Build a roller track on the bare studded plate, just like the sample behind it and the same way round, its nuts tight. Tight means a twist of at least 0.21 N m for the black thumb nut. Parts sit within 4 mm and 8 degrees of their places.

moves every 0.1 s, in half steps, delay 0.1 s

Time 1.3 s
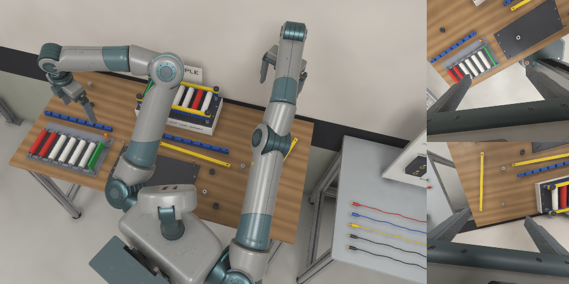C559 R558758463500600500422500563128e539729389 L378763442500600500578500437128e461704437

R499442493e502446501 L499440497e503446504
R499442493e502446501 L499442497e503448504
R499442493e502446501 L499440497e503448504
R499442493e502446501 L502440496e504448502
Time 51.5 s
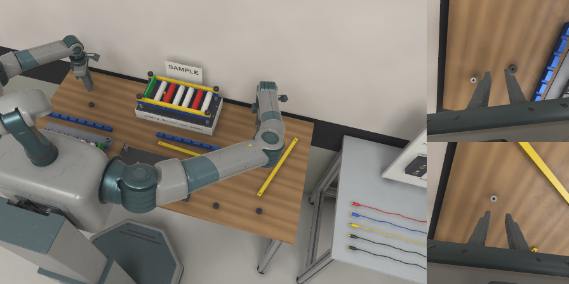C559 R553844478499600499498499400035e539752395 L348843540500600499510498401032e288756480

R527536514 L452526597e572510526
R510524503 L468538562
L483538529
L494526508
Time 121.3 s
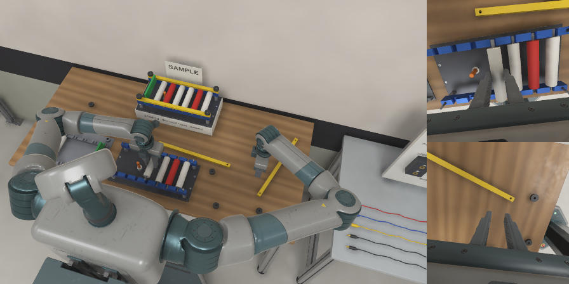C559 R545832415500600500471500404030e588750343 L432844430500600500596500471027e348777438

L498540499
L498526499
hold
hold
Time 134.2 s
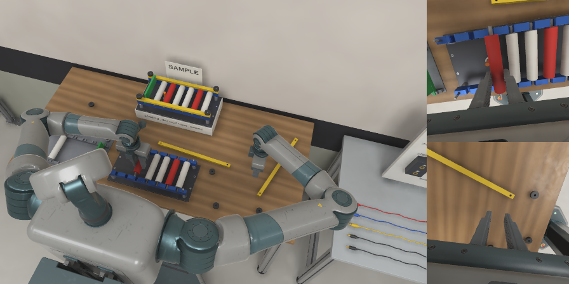C559 R542832415500600500471500404030e585750343 L419842427500600500596500471027e335775436

L498542499
L498544499
L498540499
L498526499
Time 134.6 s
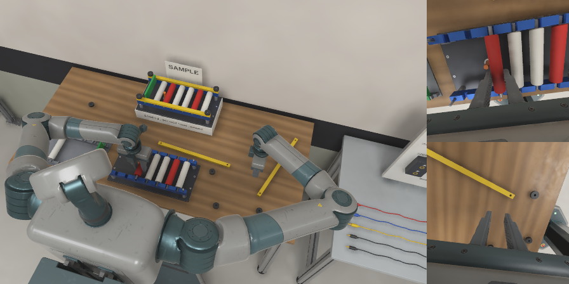C559 R542832415500600500471500404030e585750343 L419849427500600500596500471027e335778434

hold
hold
hold
L498498499500500500510
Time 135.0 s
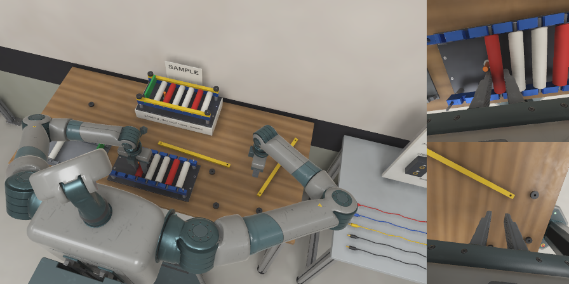C559 R542832415500600500471500404030e585750343 L419852427500600500596500471027e335780433

L498498499500498500506
hold
hold
L499494497
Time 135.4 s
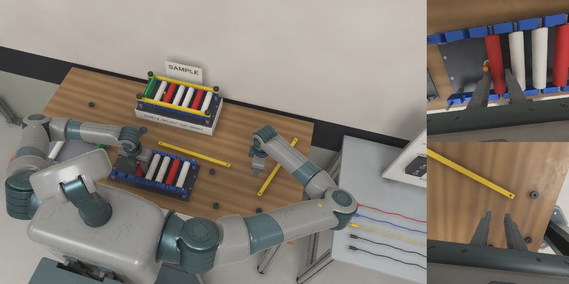C559 R542832415500600500471500404030e585750343 L419852428500600500596500472033e335780433

L499474497
L494450499
L470430507
L439426514e444442505
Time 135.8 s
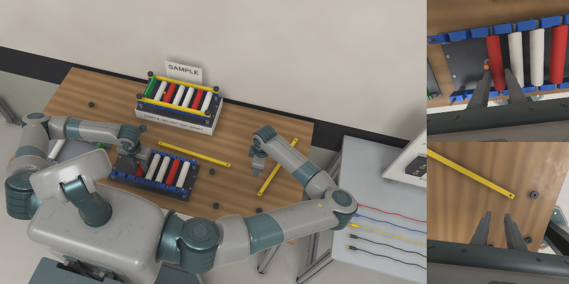C559 R542832415500600500471500404030e585750343 L419847428500600500596500472033e334778434

L403448522
L378476527
L365498531
L359504533
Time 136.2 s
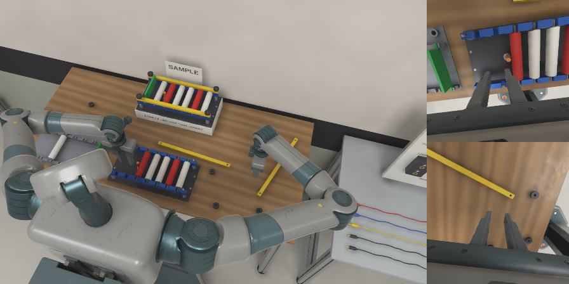C559 R542832415500600500471500404030e585750343 L403839432500600500596500472033e321769432

L361506534
L361506534
L361506534e404438428
L361506534502500501503
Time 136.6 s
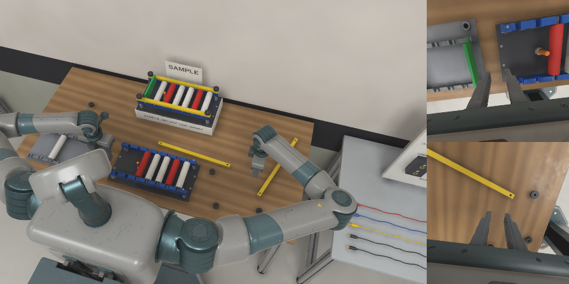C559 R542832415500600500471500404030e585750343 L379840438500600500596500472033e300760420

L361504534
L362504532
L362504532
L362506532
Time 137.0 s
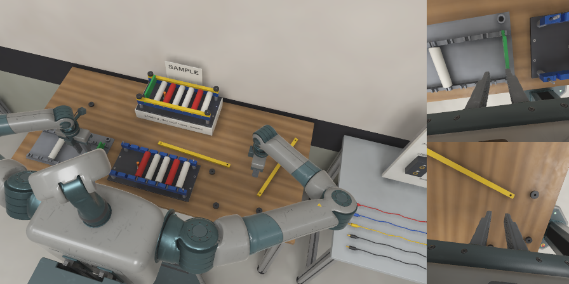C559 R542832415500600500471500404030e585750343 L356841444500600500596500472036e285750407

L361506534
L361506534
L366508532
L377514529
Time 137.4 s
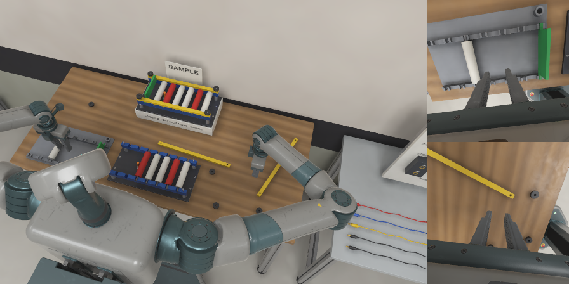C559 R542832415500600500471500404030e585750343 L332843451500600500596500472036e277742397

L409528520
L444540512
L476534503
hold
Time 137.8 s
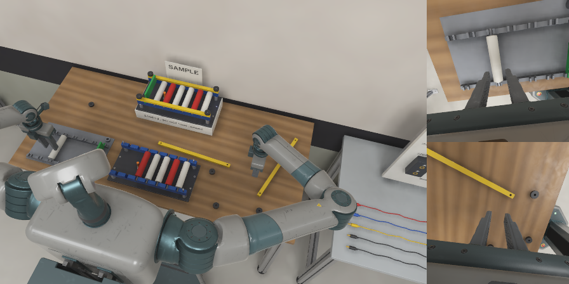C559 R542832415500600500471500404030e585750343 L317848455500600500596500472036e274739393

hold
L501498498
hold
L501502498
L501520498
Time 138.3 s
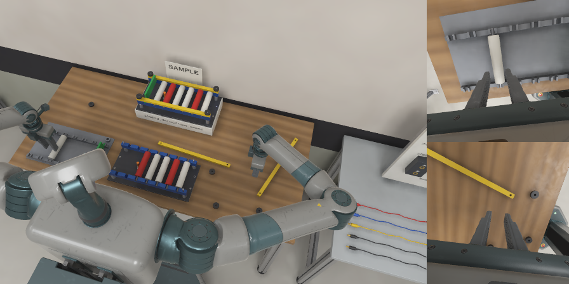C559 R542832415500600500471500404030e585750343 L317849455500600501596500472036e275740393

L503540499
L503554499
L501554498
L499536497500500500500
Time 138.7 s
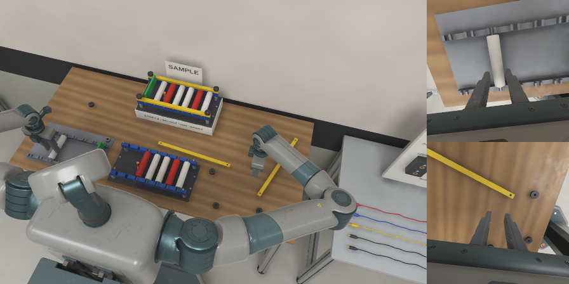C559 R542832415500600500471500404030e585750343 L317855455500600500596500472036e276743395

L501518498
hold
L501498498
hold
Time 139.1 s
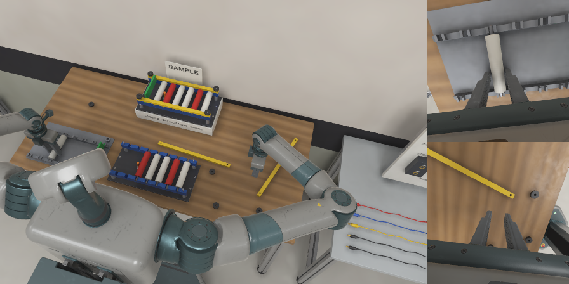C559 R542832415500600500471500404030e585750343 L317860455500600500596500472036e277745396

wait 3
L503496499
hold
hold
L501498498
hold
hold
L500498496500500500464
hold
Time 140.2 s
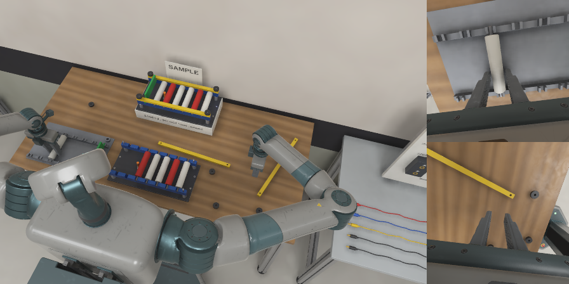C559 R542832415500600500471500404030e585750343 L317860455500600500596500472036e277745396

hold
L501498498
L501486498
L501464498
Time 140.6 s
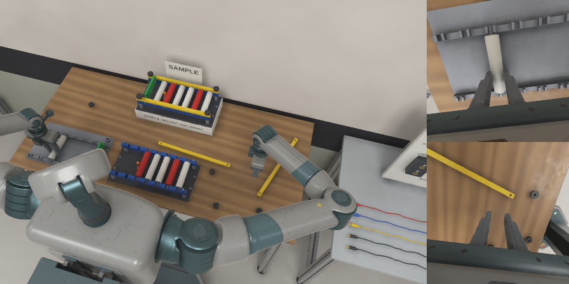C559 R542832415500600500471500404030e585750343 L317860455500600500596500472027e277745396

L511436497
L527414491
L557416485
L590438474e509496518
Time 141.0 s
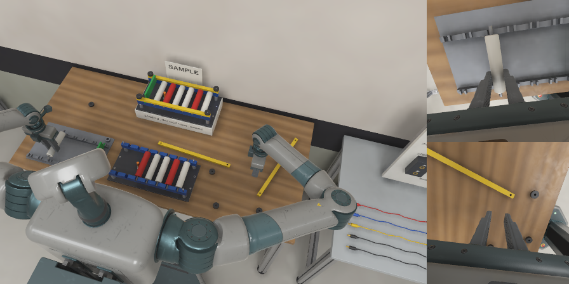C559 R542832415500600500471500404030e585750343 L320850454500600501596500472027e275742394

L614462471e520514535
L626478466e528524546
L626482466
L627484464
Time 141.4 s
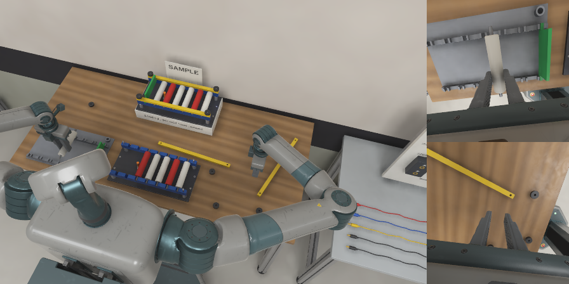C559 R542832415500600500471500404030e585750343 L338843449500600500596501472027e277742398

L627484464
L628482465
L628482465
L627482467
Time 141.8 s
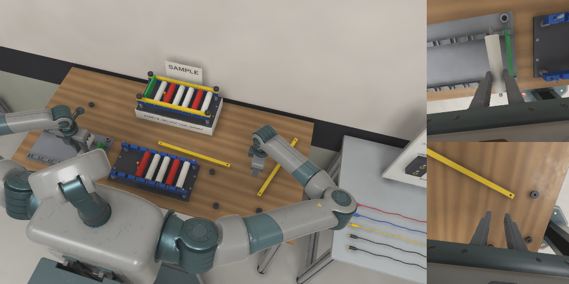C559 R542832415500600500471500404030e585750343 L360840443500600500596500472027e284749407

L627482467
L628482465500502500500e588546577
L628482465
L627484464
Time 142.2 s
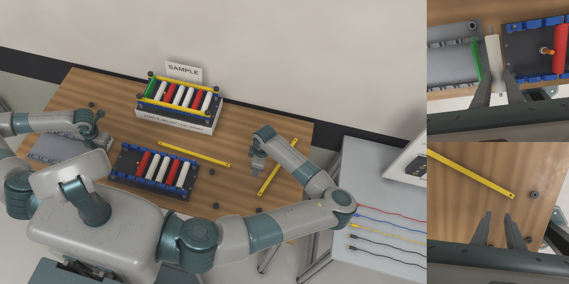C559 R542832415500600500471500404030e585750343 L381838438499600500596501471027e297758419

L624486465
L618492467
L597506473
L564524481
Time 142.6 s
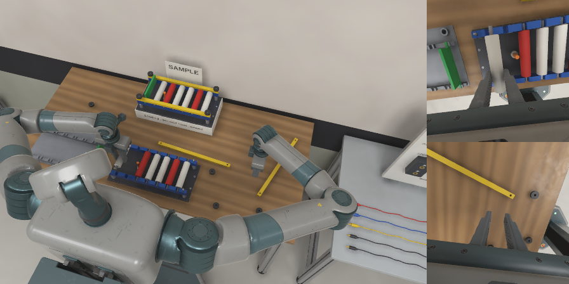C559 R542832415500600500471500404030e585750343 L402836432499600500596501471027e316766430

L531530489
L510522494
hold
hold
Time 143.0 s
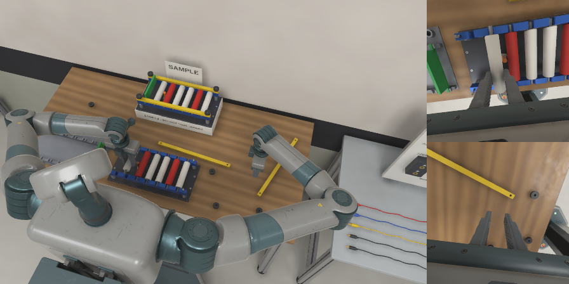C559 R542832415500600500471500404030e585750343 L409840430499600500596501471027e324771433

hold
L498498499
hold
L496498498
L496500498
hold
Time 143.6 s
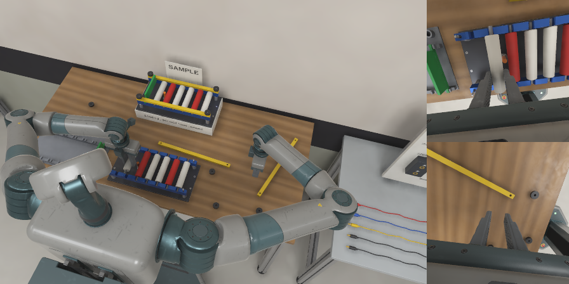C559 R542832415500600500471500404030e585750343 L409841430500600500596501471027e324771433

hold
L498498499
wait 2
L498508499e501498503
L498520499
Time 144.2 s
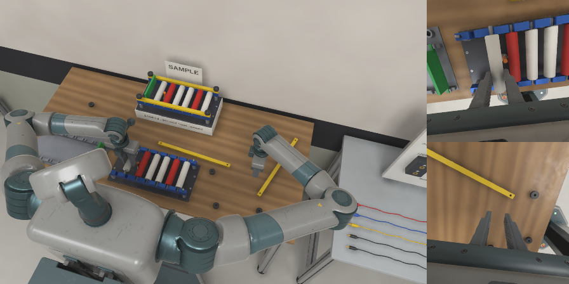C559 R542832415500600500471500404030e585750343 L408841430500600500596500471027e324771432

L498534499
L498540499
L499544497
L499540497
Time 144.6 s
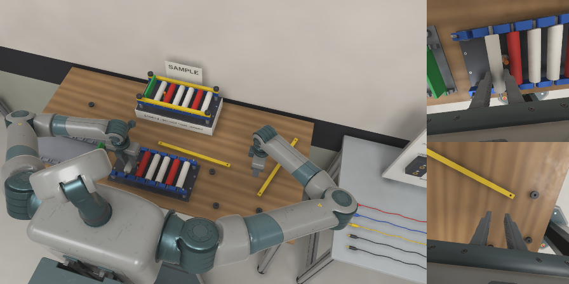C559 R542832415500600500471500404030e585750343 L408846431499600500596501471027e324773432

L499526497
hold
L500502500
hold
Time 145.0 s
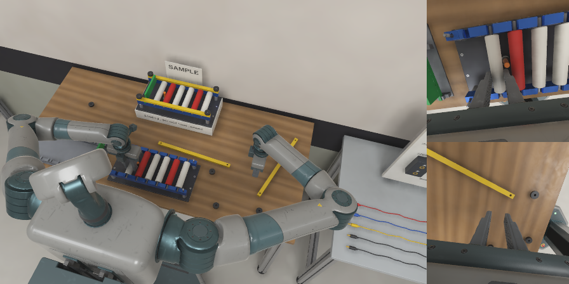C559 R542832415500600500471500404030e585750343 L408851430500600500596501471027e324775430

hold
L498498499
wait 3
L499498497500500500510
L499500497500500500506
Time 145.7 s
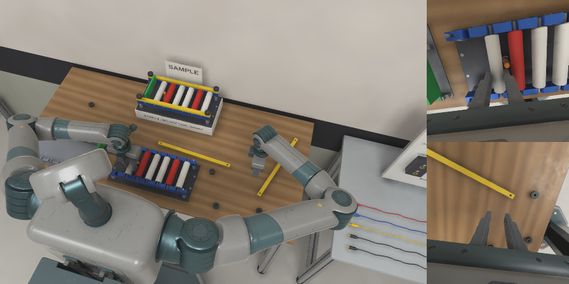C559 R542832415500600500471500404030e585750343 L408851431500600500596500471027e324775430

hold
hold
hold
L498480499
L498454499
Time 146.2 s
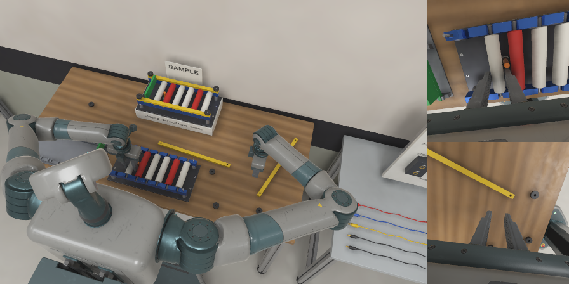C559 R542832415500600500471500404030e585750343 L408851430500600500596500471033e324776430

L478428507
L452418515500500500496
L416434528
L390460538
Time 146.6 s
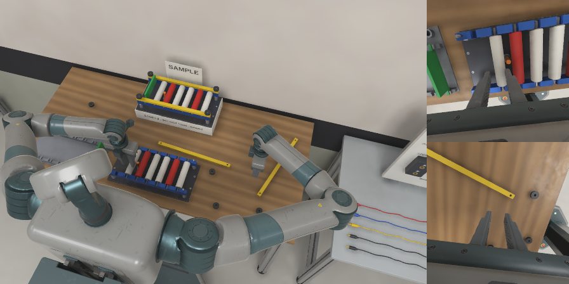C559 R542833415500600500471500404030e585750343 L405842432500600500596501471029e321770431

L373482545
L367490548498498499495
L368494547e405442435
L375500546e417444439
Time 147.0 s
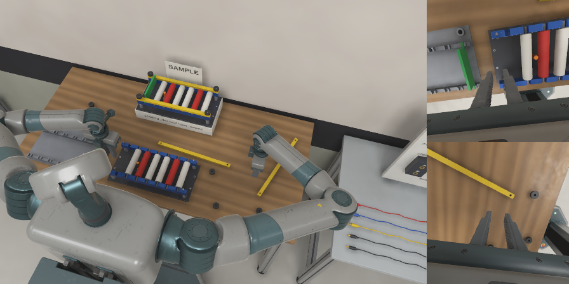C559 R542832415500600500471500404030e585750343 L386837439500600500596500471024e303760423

L404514534
L440532521
L471534508
hold
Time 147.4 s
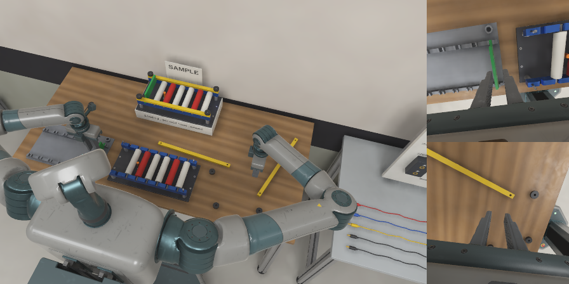C559 R542832415500600500471500404030e585750343 L368839446500600499596499472024e291753414

L498506499502500501500
hold
hold
L499498497
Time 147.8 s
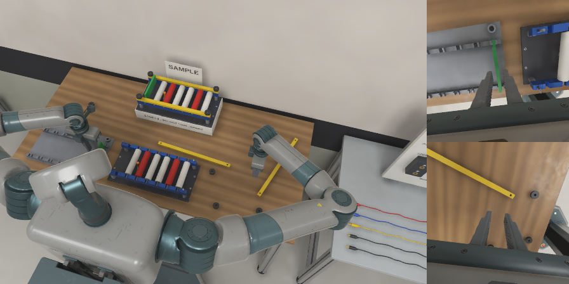C559 R542832415500600500471500404030e585750343 L367842447500600500596500472024e291754414

hold
hold
L501498498
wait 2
L499518497
L498538499
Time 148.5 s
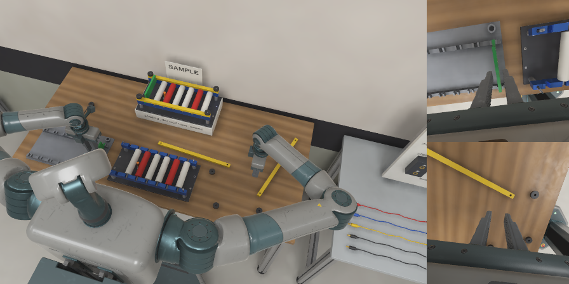C559 R542832415500600500471500404030e585750343 L367842446500600500596500472024e291754414

L498554499
L500552500
L498536499
L499518497
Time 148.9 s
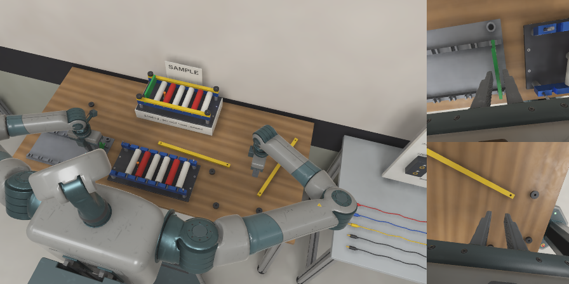C559 R542832415500600500471500404030e585750343 L367850447500600499596500472024e292757414

hold
hold
hold
L500498500500502500476
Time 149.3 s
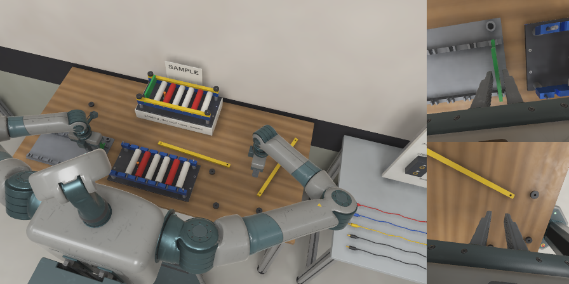C559 R542832415500600500471500404030e585750343 L367852446500600500596500472024e293758414

hold
hold
L499498497
L499494497
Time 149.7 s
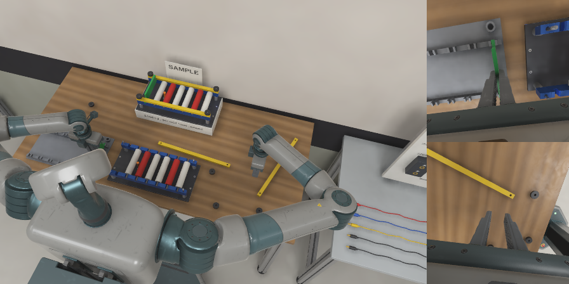C559 R542832415500600500471500404030e585750343 L367852447500600500596500471007e293758414

L499478497
L504458497
L516432495
L534418491
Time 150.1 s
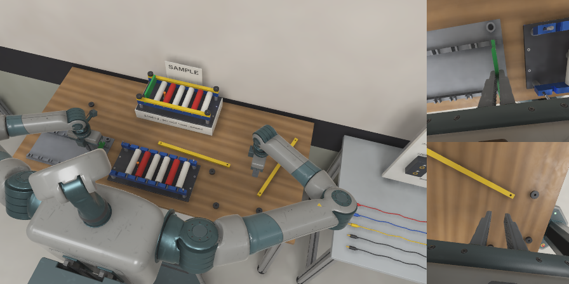C559 R542832415500600500471500404030e585750343 L367848447500600500596500471007e292757414

L564422486
L588436478500500500500e553506554
L604448477
L609454477
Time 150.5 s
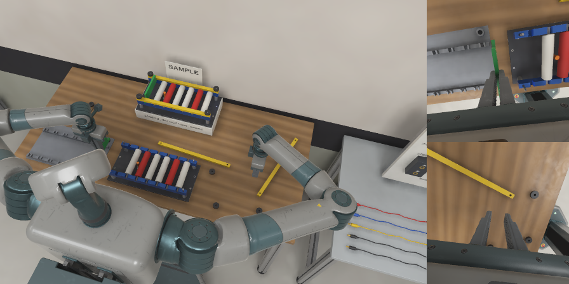C559 R542832415500600500471500404030e585750343 L378835444500600500596500471007e296756418

L607462476
L598474476
L570498482
L541518490
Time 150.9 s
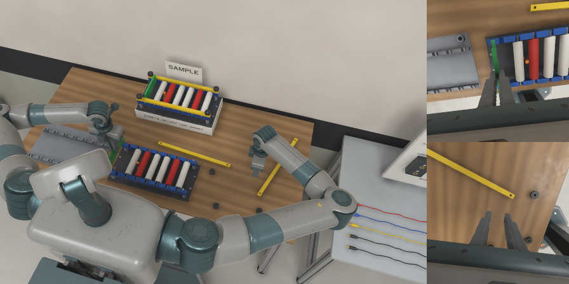C559 R542832415500600500471500404030e585750343 L396830440500600500596500471007e310760429

L514524494
hold
hold
hold
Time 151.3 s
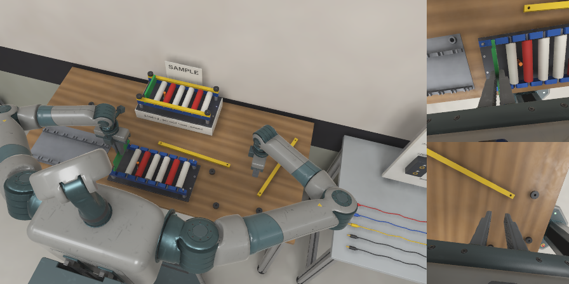C559 R542832415500600500471500404030e585750343 L399833439500600500596500471007e315763431

hold
L500512500
L500526500
L500538500
L499540497
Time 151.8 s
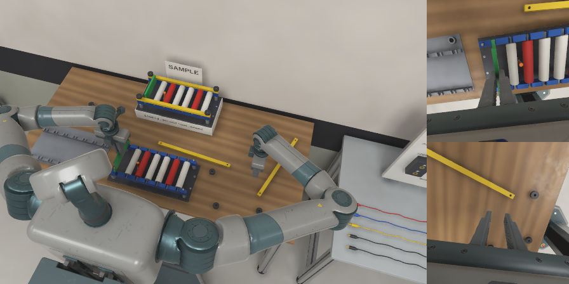C559 R542832415500600500471500404030e585750343 L399835440500600500596500471007e315764431

L499536497
L499532497
L499522497
hold
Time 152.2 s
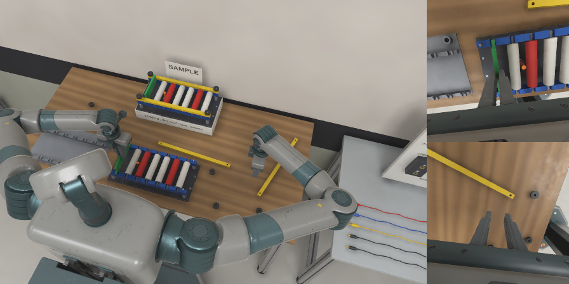C559 R542832415500600500471500404030e585750343 L399841440500600500596500471007e315767429

hold
hold
L501498498500500500515
hold
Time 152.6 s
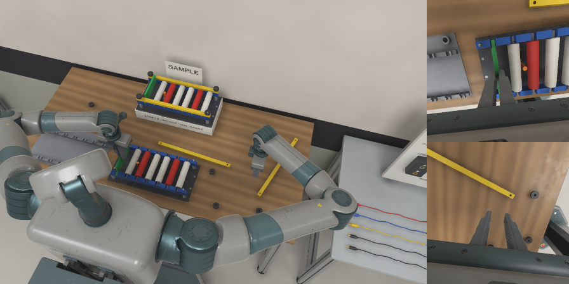C559 R542832415500600500471500404030e585750343 L399843440500600500596500471007e315768429

hold
L498498499
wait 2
R499498497500502500500 L498494499
R503500499500508500500 L499474497e496482507
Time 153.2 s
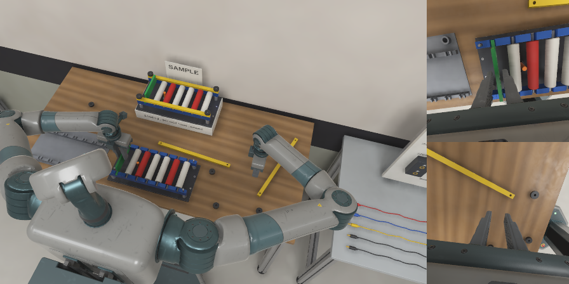C559 R542832415500600500471500404030e585750343 L399843440500600500596500471022e315768429

R506502501500518500500 L501450498500502500500
R510506503500528500500 L514436503500510500500
R513508505500538500500 L528440508500520500500
R516510504500544500500 L543462513500532500500
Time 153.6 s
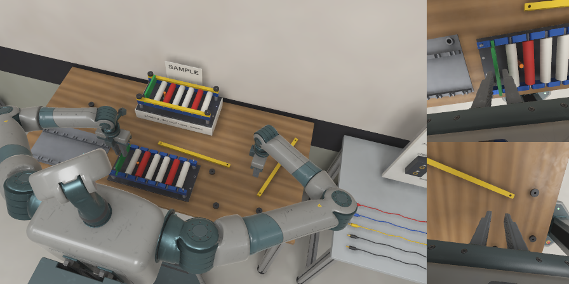C559 R543833416500600500460500408030e585750343 L400835440500600500595500468022e315764431

R518510505500546500500 L551484515500540500500
R518510505500548500500 L554504517500546500500
R515510506501548498500 L558510519500548500503
R516510504501548498500 L558514519500548500500
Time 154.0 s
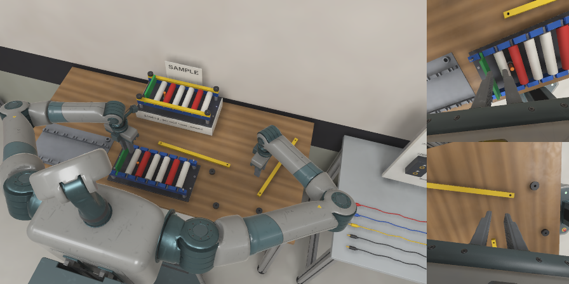C559 R546835417499600500437499422030e585752342 L409833443500600500585500447022e323763436

R516510504501546498500 L561514518500548500500
R518510505500546500500 L561514518501548498500
R518508505500548500500 L561514518503548499500
R517510506500548500500 L560514520503546499500
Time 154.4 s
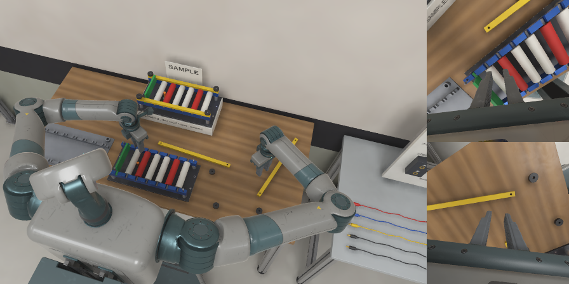C559 R550837418500600500418500443030e585753342 L420835446500600500566500425025e334764440

R515510506500548500500 L561514518502546501500
R515510506500546500500e497504505 L560514520500546500500e563496521
R516508504500546500500e498502504 L558514519500548500503
R516508504500546500500 L558514519501548498500
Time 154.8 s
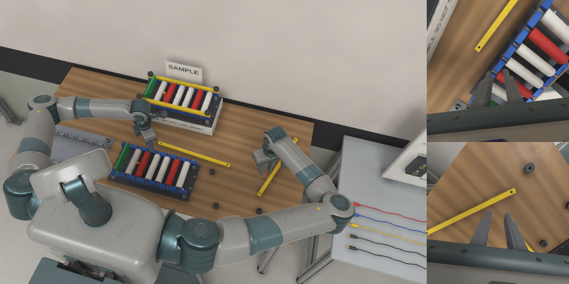C559 R553840419500600500405500468030e584755341 L430838449499600500543500410025e344765444

R516508504501548498500 L561514518501548498500
R515510506501548498500 L559514517501548498500
R515510506500548500500 L560514520501548498500
R515510506500546500500 L560512520501548498500
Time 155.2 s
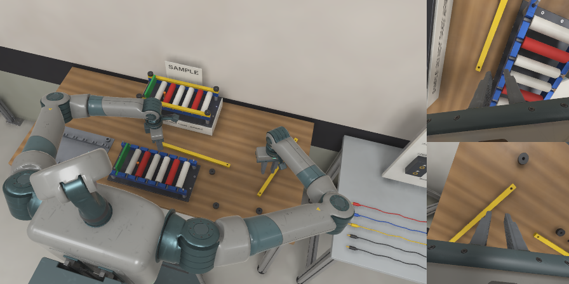C559 R556841420500600500400500496030e584755341 L441841452500600500516500401028e355764446

R517510506500546500500 L560514520502546501500
R515510506501546498500 L560514520502546501500
R515510506501548498500 L558514519501546498503
R513510505500548500500 L553518516501546498500
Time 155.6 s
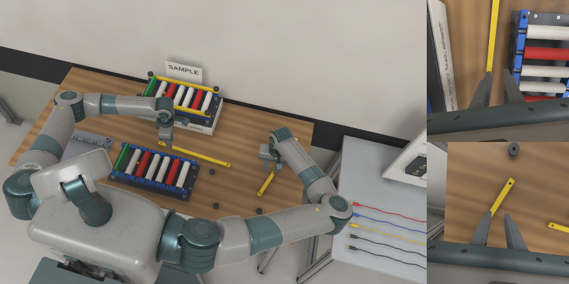C559 R559844421500600500403500524030e584757341 L451844456499600500488500401028e366764447

R512510504500548500500 L543522513501544498500
R510512503500546500500e496504507 L531534509501530498500
R508516502501540498500e496506507 L521542507
R510528503501528498500 L510534503
